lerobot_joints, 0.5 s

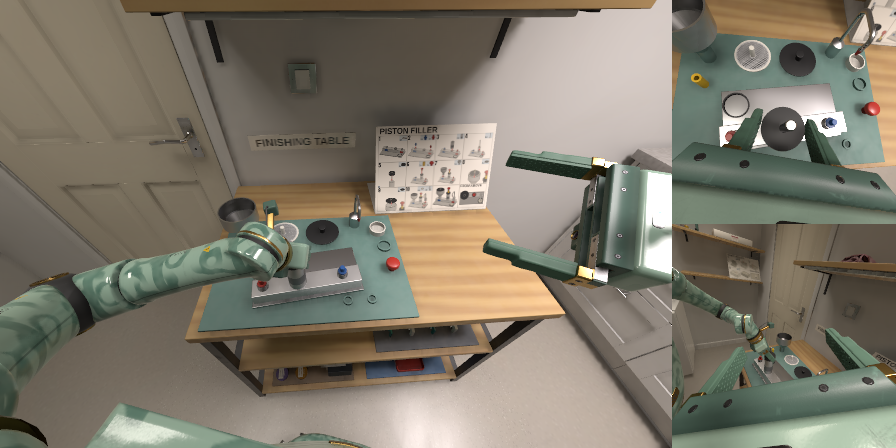R joints 22 48 -1 136 -90 60 -64, 377 -134 445, 30 95 -7, 89 -25 39, 110. L joints 43 44 -60 128 57 -110 -75, 453 185 165, 60 3 -80, 5 -100 0, 58. Torso joints 387. Base. Camera 128 16 626, 69 14 -71, 20 -98 0
{"right_j1.pos": 22.3, "right_j2.pos": 48.3, "right_j3.pos": -1.1, "right_j4.pos": 136.1, "right_j5.pos": -89.6, "right_j6.pos": 59.8, "right_j7.pos": -64.1, "right_grip.pos": 100, "left_j1.pos": 43.1, "left_j2.pos": 43.7, "left_j3.pos": -60.5, "left_j4.pos": 128.0, "left_j5.pos": 56.6, "left_j6.pos": -110.5, "left_j7.pos": -74.6, "left_grip.pos": 53, "t1.pos": 387.5, "forward.pos": 0.0, "left.pos": 0.0, "turn_left.pos": 0.0}

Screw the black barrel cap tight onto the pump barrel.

{"right_j1.pos": 22.4, "right_j2.pos": 48.3, "right_j3.pos": -1.1, "right_j4.pos": 136.0, "right_j5.pos": -89.6, "right_j6.pos": 59.8, "right_j7.pos": -64.2, "right_grip.pos": 100, "left_j1.pos": 44.1, "left_j2.pos": 42.4, "left_j3.pos": -58.4, "left_j4.pos": 125.1, "left_j5.pos": 64.6, "left_j6.pos": -113.0, "left_j7.pos": -75.7, "left_grip.pos": 63, "t1.pos": 387.5, "forward.pos": 0.0, "left.pos": 0.0, "turn_left.pos": 0.0}
